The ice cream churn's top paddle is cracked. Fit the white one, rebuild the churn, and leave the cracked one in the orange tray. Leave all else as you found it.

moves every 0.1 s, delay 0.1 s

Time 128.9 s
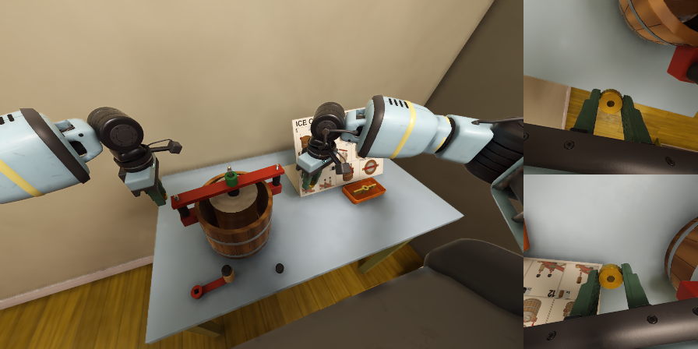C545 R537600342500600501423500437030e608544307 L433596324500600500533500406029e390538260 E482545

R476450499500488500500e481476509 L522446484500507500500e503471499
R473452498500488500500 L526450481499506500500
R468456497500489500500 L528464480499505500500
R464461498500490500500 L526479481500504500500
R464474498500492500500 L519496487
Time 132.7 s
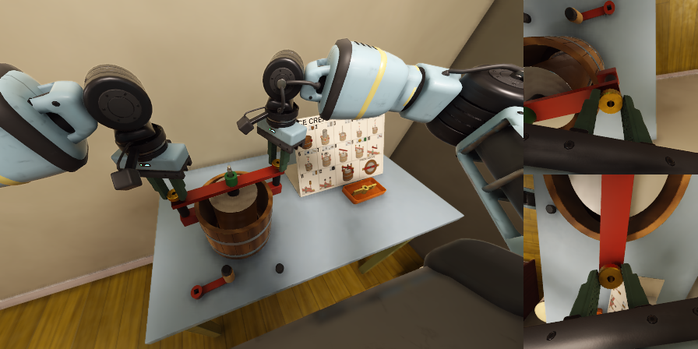C545 R511578336500600500443500582030e585529315 L453579311500600500402500518029e393532262 E482545

R500500500501555500500e500495499 L500499500500555501500
R500500500501555500500 L500499500500555501500e501501501
R500500500502555500500 L500499500500555500500
R500500500502555500500 L500499500500555500500
R500500500502555500500e501493498 L500499500500555500500e501503501
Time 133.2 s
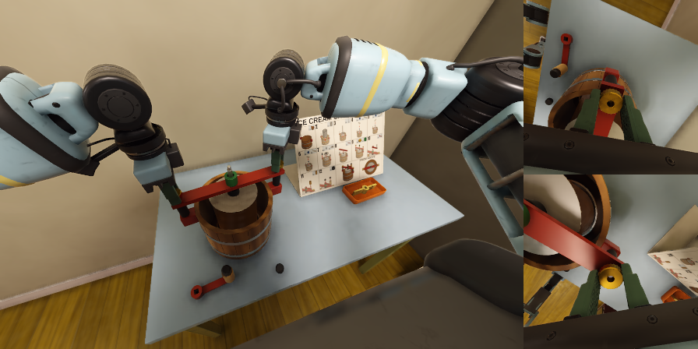C545 R511578336500600499542500591030e586527315 L453578311500600500466500594029e393534262 E482545

R500500500501555500500 L500499500500556500500
R500500500501555500500 L500499500500555500500e501501501
R500500499501556500500e497492499 L500499500500555500500
R500500499501555500500 L500499500500555500500
R499500499501555500500 L500499499500556500500
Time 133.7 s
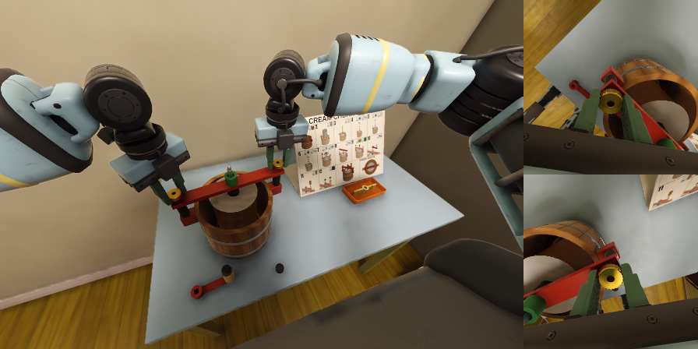C545 R511578336500600500600500509030e586524314 L453579311500600500564500577029e394536263 E482545

R499500499500555500500e498493499 L500499499500556500500e500502501
R499500499500555500500 L500499499500555500500
R499500499500555500500 L500499499500555500500
R499500499500556500500 L500499499500556500500e500501500
R499500499501554500500 L500499499500554500500
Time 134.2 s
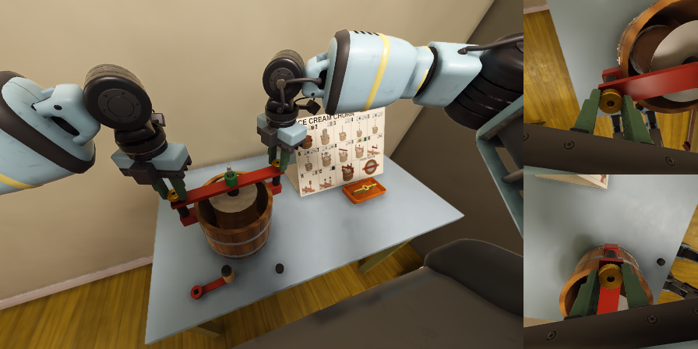C545 R511578336500600500558500419030e585520313 L453578311500600500598500482029e394538263 E482545

R499500500501549500500e499493498 L499499499500548500500
R499500500501540501500 L499499499500540500500e502507502
R499500500501523501500 L499499499500524500500
R499500500501508500500
hold
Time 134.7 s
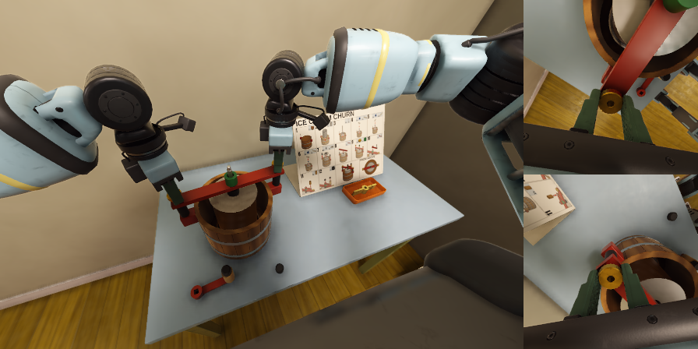C545 R511578336501600500493500400030e584517312 L453579311500600500564500424029e394540263 E482545

hold
R499500500500500501512 L499500499500500500513
hold
hold
L500500500
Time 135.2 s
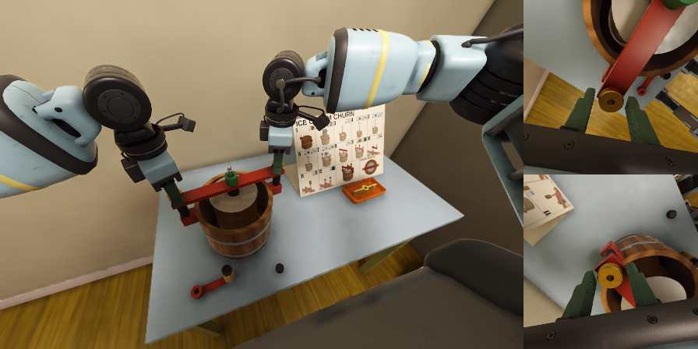C545 R511578336500600500492500400042e585517313 L453578311500600500564500423042e394540264 E482545

R501500500500497500500 L500500501500497501500
R500500500500483500500 L501500501500483501500e501490500
R500500500500467500500 L501500500500467500500
R500500500500455500500 L500499500500455500500e498493498
R500501500500448499500 L500501499500448500500
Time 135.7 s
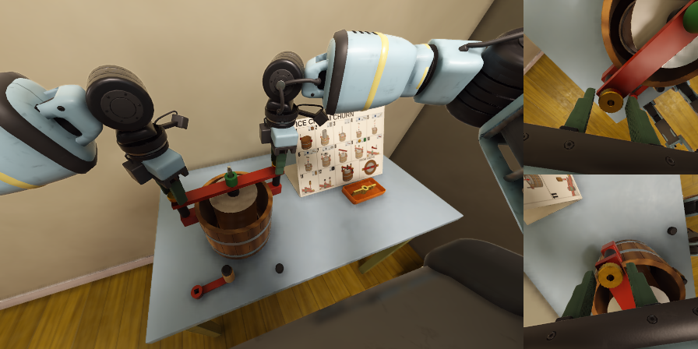C545 R511579336500600500527500404042e585519313 L453579311500600500586500450042e394538263 E482545

R500500500500446499500e500504501 L500500500501445500500
R500500500500445500500 L500500500501445500500e499497499
R500500500500445500500 L499500500500445500500
R501500500500445500500 L500500500500445500500e501495500
R500500500499445500500 L500500500500444500500
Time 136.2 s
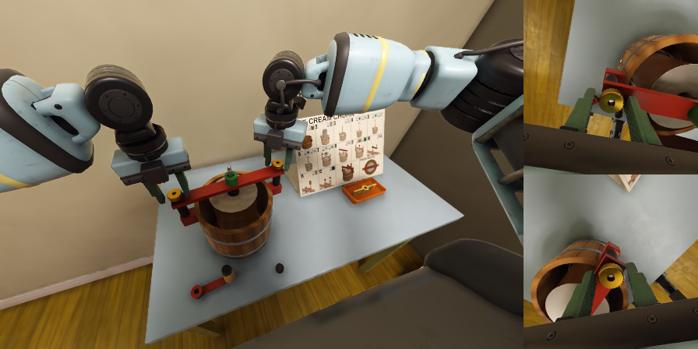C545 R511579336500600500596500473042e585522314 L453579311500600500588500548042e394536263 E482545

R500500500500445500500 L500500500500445500500
R500501500500445500500 L500501500500445500500e499497499
R500500500500445500500 L500500500500445500500
R500499500500445499500e499504501 L500499500500445500500
R500499500500445499500 L500499500500445500500e500494499
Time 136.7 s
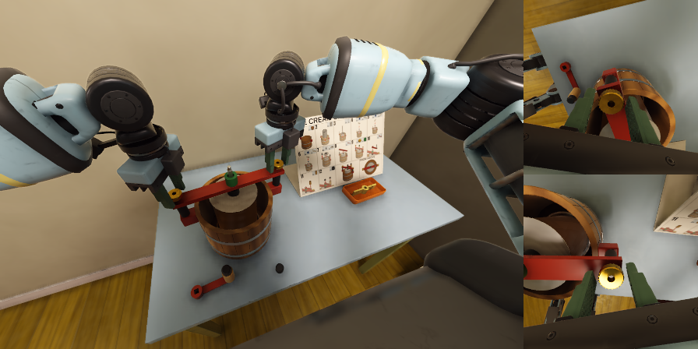C545 R511579336500600500572500570042e586526315 L453579311500600500502500600042e394534263 E482545

R499500500499445500500 L500500500500445500500
R500500500499445500500 L500500500501445500500
R501502500500445500500 L500502500500445500500e499497499
R500500500500444500500e501503500 L500500500500444500500
R500500500500445500500 L500499500500445500500
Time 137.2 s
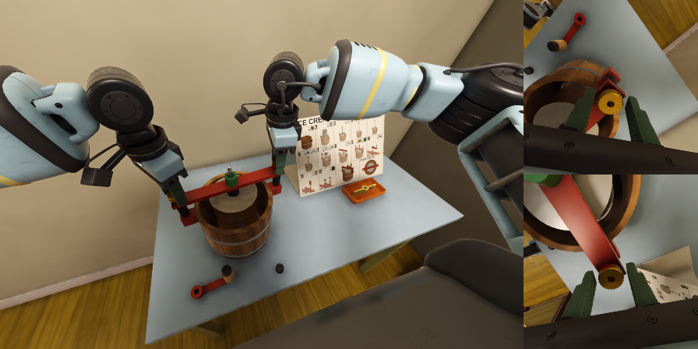C545 R511579336500600500476500597042e586528315 L453579310500600500415500552042e393532262 E482545

R499498501500445500500 L500499500500445500500
R500500500499445499500 L500500500500445500500e500495499
R500500500499444499500 L500500500500444500500
R500501500500445500500 L500500500501445500500e500493499
R500501500500445500500 L500501500500445500500
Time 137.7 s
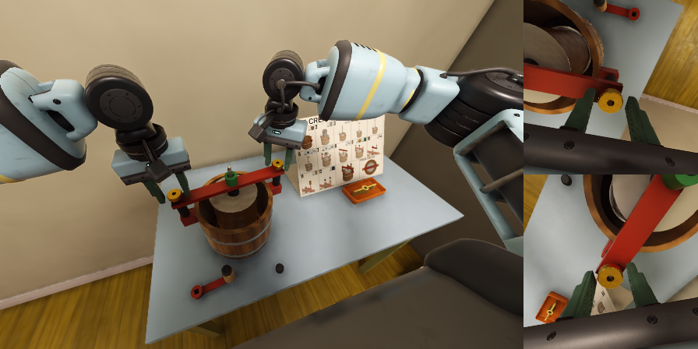C545 R511578336500600500404500527042e585530316 L453579311500600500412500452042e394530262 E482545

R500499500500445500500 L500499500500445500500
R500500500499445499500e500501501 L500500500500445500500e499494500
R500500500499445499500 L500500500501445500500
R500500500500446500500 L500500500500446500500
R500501500500451500500 L500501500500451500500e501494499
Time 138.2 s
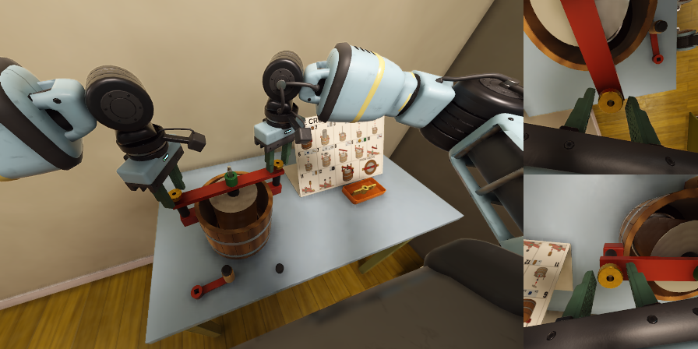C545 R511579336500600500428500431042e585532316 L453579311500600500497500400042e394527261 E482545

R500500500500459500500 L500500500500459500500
R500500500500476500500 L500499500500476500500
hold
R500500500
hold
